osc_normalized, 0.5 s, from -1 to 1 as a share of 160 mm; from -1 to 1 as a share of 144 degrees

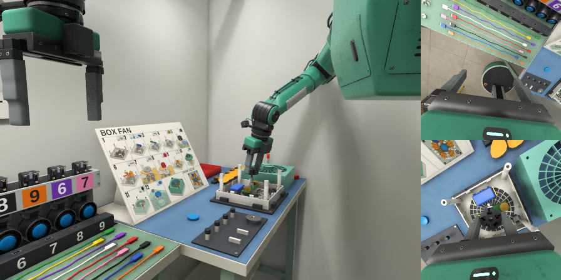R 351 -408 111, 20 -11 -97, -49 -87 0, 47. L 529 228 322, 0 0 -100, 0 -100 0, 110. Base. Camera 228 511 336, 29 -95 -13, -96 -30 1

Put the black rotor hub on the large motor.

[0.003, 0.000, -0.144, 0.000, 0.000, 0.000, 0.33, 0.000, 0.000, 0.000, 0.000, 0.000, 0.000, -1.00, 0.000, 0.000, 0.000]
